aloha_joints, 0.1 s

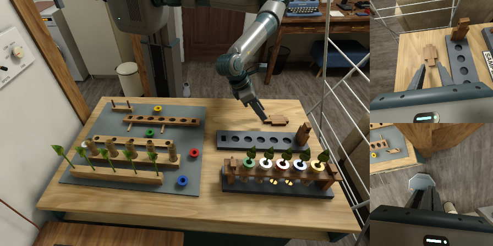R joints 126 38 -85 127 130 -94 92, 373 -142 1260, 0 0 -100, 0 -100 0, 2. L joints 100 92 -119 109 57 -96 -47, 344 739 931, -22 53 -82, 92 39 0, 40. Torso joints 747. Base. Camera 998 744 1485, -62 -33 -71, -43 90 -5
[1.749, 1.611, -2.073, 1.901, 1.002, -1.682, -0.817, 0.32, 2.205, 0.664, -1.480, 2.224, 2.261, -1.636, 1.607, 0.02, 0.747, 0.000, 0.000, 0.000]

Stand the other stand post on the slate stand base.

[1.711, 1.611, -2.099, 1.858, 0.982, -1.607, -0.821, 0.32, 2.206, 0.664, -1.480, 2.223, 2.261, -1.636, 1.607, 0.05, 0.747, 0.000, 0.000, 0.000]
